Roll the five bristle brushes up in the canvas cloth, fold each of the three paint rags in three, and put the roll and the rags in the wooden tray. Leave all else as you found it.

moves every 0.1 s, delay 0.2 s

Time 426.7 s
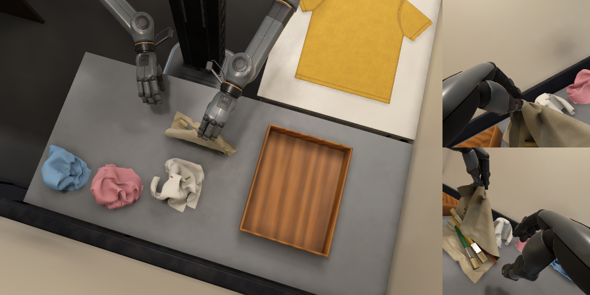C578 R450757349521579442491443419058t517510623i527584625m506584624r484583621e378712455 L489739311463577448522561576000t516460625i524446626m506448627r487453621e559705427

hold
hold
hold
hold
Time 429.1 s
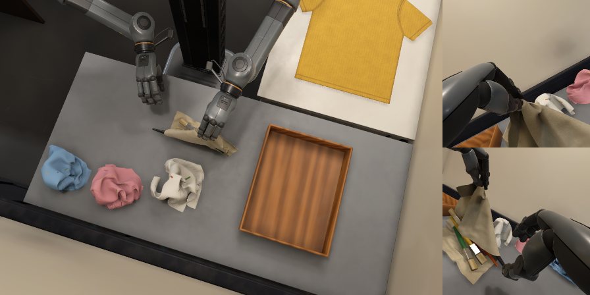C578 R450758349521579442492442419055t517511623i527582625m506583624r484583621e363705427 L489739311463577448522561576000t516460625i524446626m506448627r487453621e559705427

R517500492500496514500t500497500i500501500m500499500
R519500491501495516500i500502500
R520500490501495517500
R520501490501495517500e519507481
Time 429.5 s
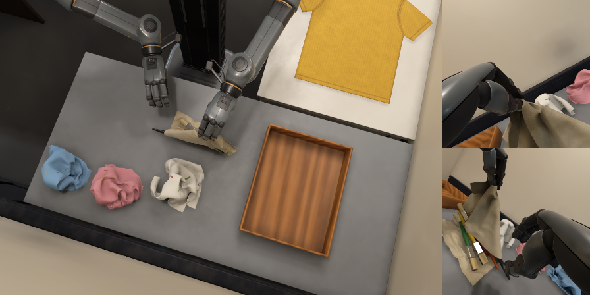C578 R456758346510582443506442419049t517515623i527580625m506581625r484582621e367707422 L489739311463577448522561576000t516460625i524446626m506448627r487453621e559704427

R521501490501495517500
R520501490500495517500
R520500490500495517500
R520500490501495516500
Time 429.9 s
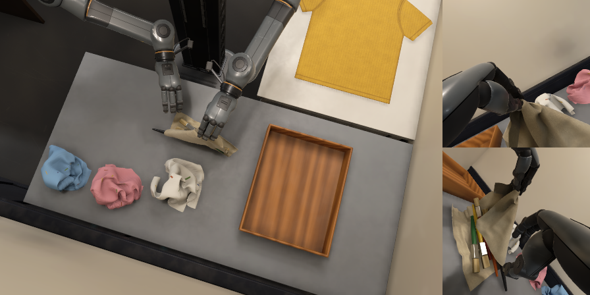C578 R463758342495583444524447419052t517512623i527581625m506581625r484582621e375711414 L489739311463577448522561576000t516460625i524446626m506448627r487453621e559704427

R520501490501495516500
R520502491500495517500e524501481
R520501491500495517500
R520501490501495517500
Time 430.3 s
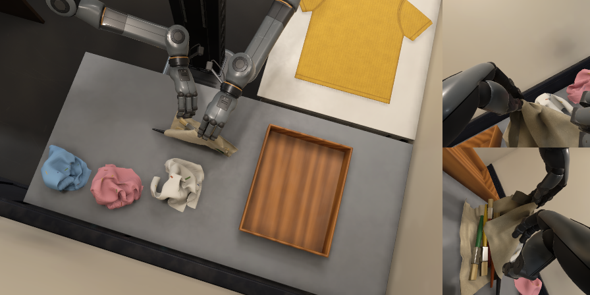C578 R472759337476579443545457422052t517512623i527581625m506581625r484582621e386713407 L489739311463577448522561576000t516460625i524446626m506448627r487453621e559704427

R520501490501495517500
R520501491501494516500
R519501491501494516500
R519502490501495517500
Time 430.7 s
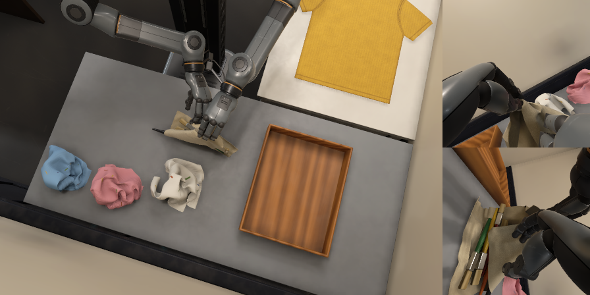C578 R481759333460570441561472426052t517512623i527581625m506581625r484582621e397713400 L489739311463577448522561576000t516460625i524446626m506448627r487453621e559704427

R519502490500495517500
R519502491500495515500
R517502492501496514500
R512501494501497510500e518494493
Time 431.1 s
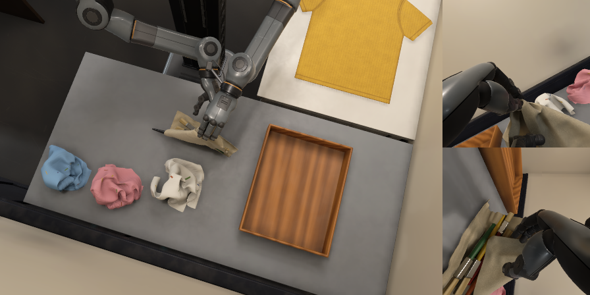C578 R489760328448559438571489431052t517512623i527581625m506581625r484582621e410712396 L489739311463577448522561576000t516460625i524446626m506448627r487453621e559704427

R507500497500497506500
R503500499500499503500
hold
hold
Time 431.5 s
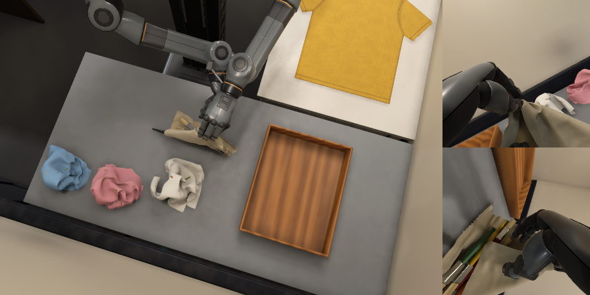C578 R493760326444551435575500434052t517512623i527581625m506581625r484582621e418709393 L489739311463577448522561576000t516460625i524446626m506448627r487453621e559704427

hold
R499502498
R498504495
R497506492
R496508491
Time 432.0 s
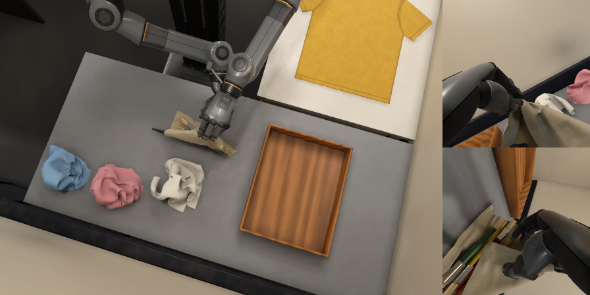C578 R494760326443551436575500434052t517512623i527581625m506581625r484582621e419709393 L489739311463577448522561576000t516460625i524446626m506448627r487453621e559704427

R496509490
R495509490e500495493
R495508492
R495506493
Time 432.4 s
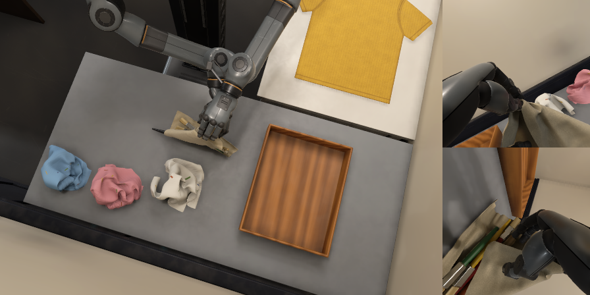C578 R492764322443551436575500434052t517512623i527581625m506581625r484582621e420709392 L489739311463577448522561576000t516460625i524446626m506448627r487453621e559704427

R494505494
R494505495
R495504496
R497503497
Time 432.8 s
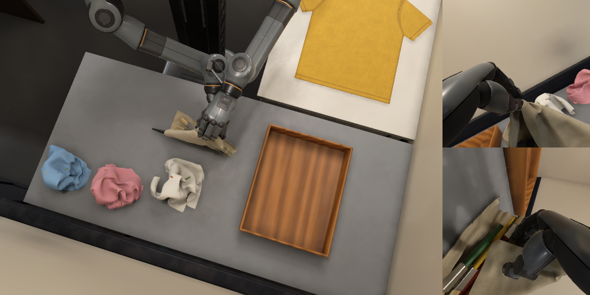C578 R490767319443551436575500434052t517512623i527581625m506581625r484582621e419708391 L489739311463577448522561576000t516460625i524446626m506448627r487453621e559704427

hold
R500500500
hold
hold
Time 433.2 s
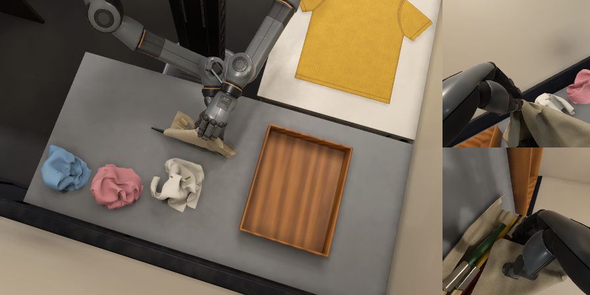C578 R488768317443551436575500434052t517512623i527581625m506581625r484582621e419707390 L489739311463577448522561576000t516460625i524446626m506448627r487453621e559704427

hold
hold
hold
Rt500506500i500495500m500495500r500495500
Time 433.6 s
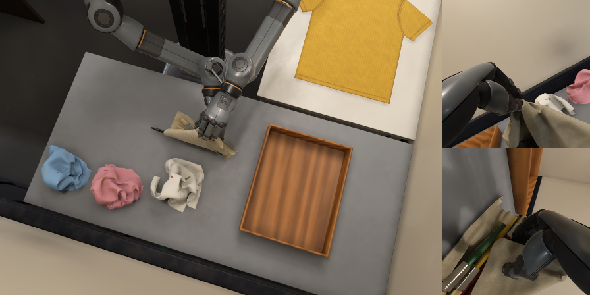C578 R488768317443551436575500434052t517512623i527581625m506581625r484582621e419707390 L489739311463577448522561576000t516460625i524446626m506448627r487453621e559704427

hold
Ri500495500m500495500r500495500
Rt500504500i500495500m500495500r500495500
Rt500503500i500495500m500495500r500495500
Rt500503500i500495500m500495500r500495500
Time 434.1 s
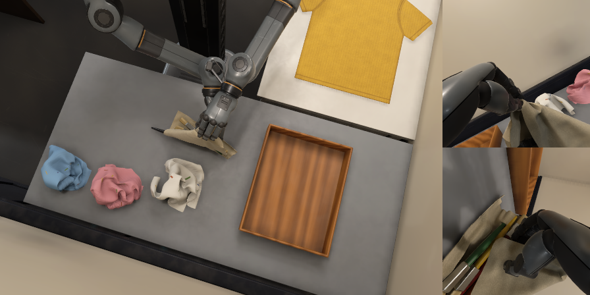C578 R488768317443551436575500434042t517518623i526576625m506577624r485577621e419707390 L489739311463577448522561576000t516460625i524446626m506448627r487453621e559704427

Rt500503500i500495500m500495500r500495500
Rt500503500i500495500m500495500r500495500
Rt500503500i500495500m500495500r500495500
Rt500504500i500495500m500495500r500495500
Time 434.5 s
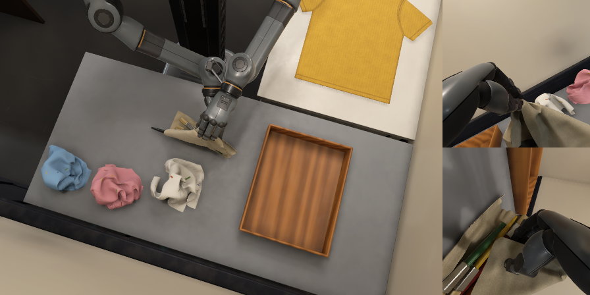C578 R488768317443551436575500434033t517521623i526570625m506570625r485571621e419707390 L489739311463577448522561576000t516460625i524446626m506448627r487453621e559704427

Rt500504500i500495500m500495500r500495500
Rt500504500i500495500m500495500r500495500
Rt500504500i500495500m500495500r500495500
Rt500504500i500495500m500495500r500495500
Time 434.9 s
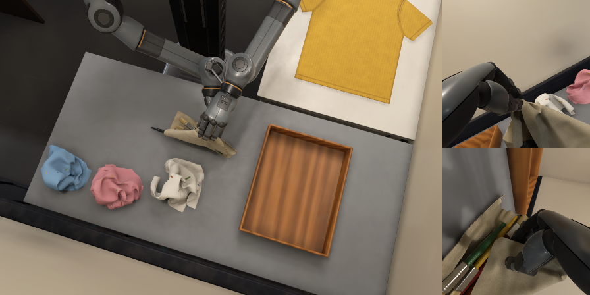C578 R488768317443551436575500434022t517525623i525564625m506564625r486565621e419707390 L489739311463577448522561576000t516460625i524446626m506448627r487453621e559704427

Rt500504500i500495500m500495500r500495500
Rt500504500i500495500m500495500r500495500
Rt500504500i499495500m500495500r500495500
Rt500505500i499494500m500495500r500495500
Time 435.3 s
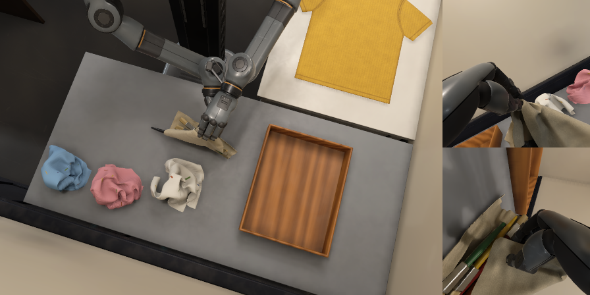C578 R488768317443551436575500434012t517529623i524558625m506558625r486558621e419707390 L489739311463577448522561576000t516460625i524446626m506448627r487453621e559704427

Rt500505500i499494500m500495500r500495500
Rt500505500i499494499m500494500r500495500
Rt500505500r500495500
Rt500506500
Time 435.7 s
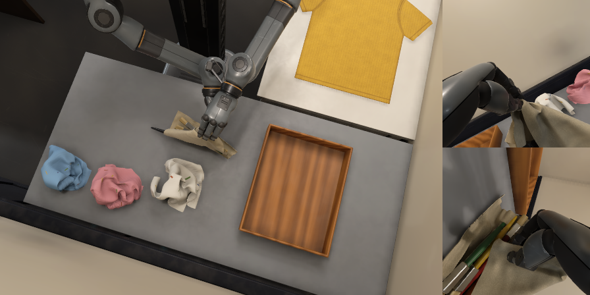C578 R488768317443551436575500434000t517535623i524552625m506552625r487552621e419707390 L489739311463577448522561576000t516460625i524446626m506448627r487453621e559704427

Rt500507499
Rt501507498i500496499m500497499
Rt502517494i499489496m500494497
Rt503526489i499484493m500491495
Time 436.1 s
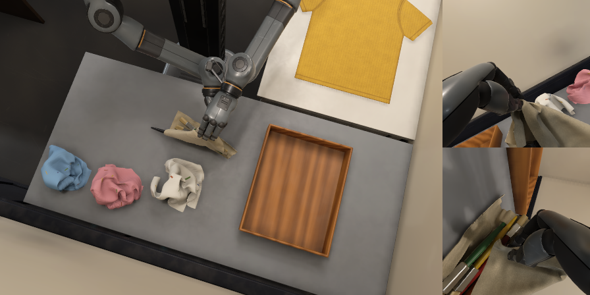C578 R488768317443551436575500434000t516537625i524551625m506549626r487548621e419707390 L489739311463577448522561576000t516460625i524446626m506448627r487453621e559704427

Rt504529487i499483492m500491494
hold
hold
Rm500490495
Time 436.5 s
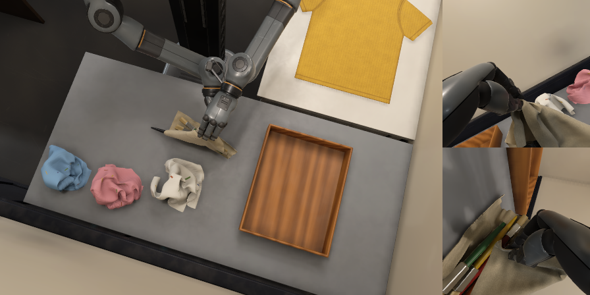C578 R488768317443551436575500434000t516538624i524548624m506549625r487547621e419707390 L489739311463577448522561576000t516460625i524446626m506448627r487453621e559704427

Rt504527488
hold
hold
hold
hold
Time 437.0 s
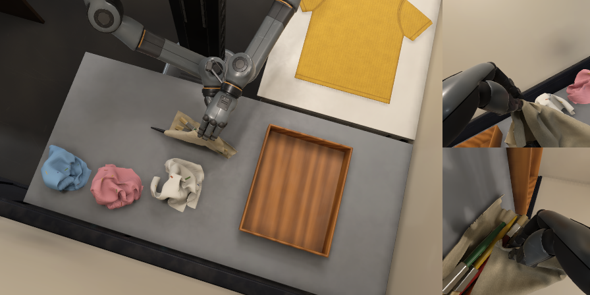C578 R488768317443551436575500434000t516538624i524549624m506549625r487547621e419707390 L489739311463577448522561576000t516460625i524446626m506448627r487453621e559704427

hold
hold
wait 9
R498499502500499500500
R496498505501498500500
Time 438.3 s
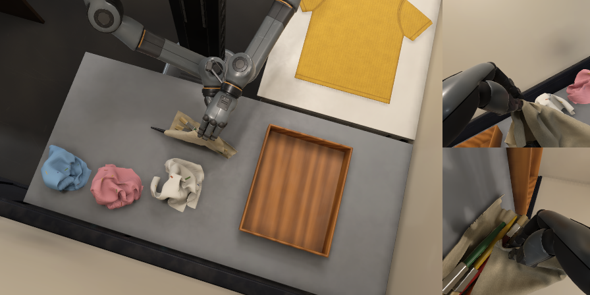C578 R488768317443551436575500434000t516538624i524549624m506549625r487547621e419707390 L489739311463577448522561576000t516460625i524446626m506448627r487453621e559704427

R494497507501497499500
R493496509501496499500
R491496511501495499500
R491496511501495499500
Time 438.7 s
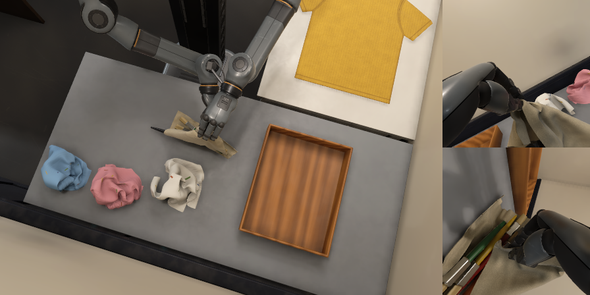C578 R487767320446553434577500437000t516538624i524549624m506549625r487547621e415708390 L489739311463577448522561576000t516460625i524446626m506448627r487453621e559704427

R491496511502495499500
R492496511502495499500
R492496510501496499500
R492496510501496499500e483496498
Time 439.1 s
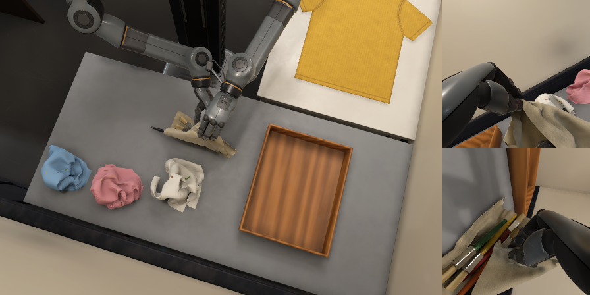C578 R483766325452555432582500443000t516538624i524549624m506549625r487547621e405708390 L489739311463577448522561576000t516460625i524446626m506448627r487453621e559704427

R494496508501497499500
R496498506501498499500
R498499503
hold
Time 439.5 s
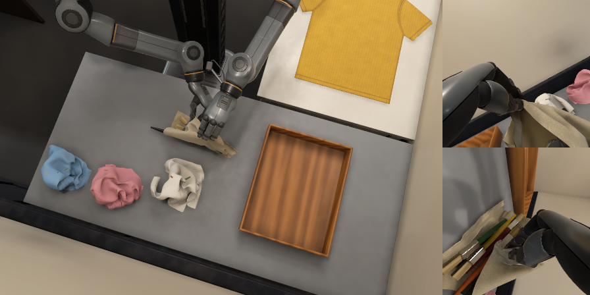C578 R480764328457557430585500447000t516538624i524549624m506549625r487547621e397707390 L489739311463577448522561576000t516460625i524446626m506448627r487453621e559704427

hold
hold
hold
hold
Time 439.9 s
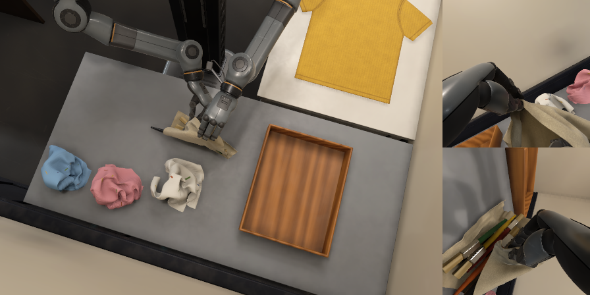C578 R480764329457557430585500448000t516538624i524549624m506549625r487547621e396707390 L489739311463577448522561576000t516460625i524446626m506448627r487453621e559704427

hold
hold
R498499500501499500500 L500500500
R496498500501497500500 L499501499
R492496499502495499500 L499502499501500500500
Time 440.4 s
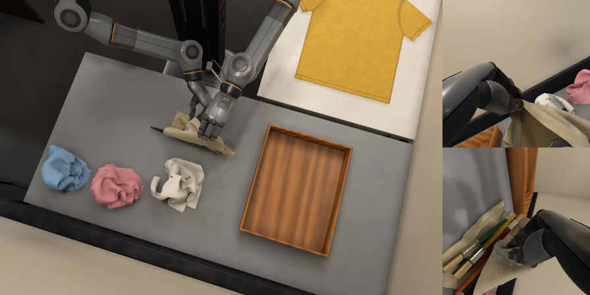C578 R480764329458557430585500448000t516538624i524549624m506549625r487547621e396707390 L489739311463577448522561576000t516460625i524446626m506448627r487453621e559704427

R490495499503494499500 L499503498
R487493499503493499500 L499503497501500500500
R486492500504491498500 L499504497502500499500
R485492499505491498500 L499505498502500499500
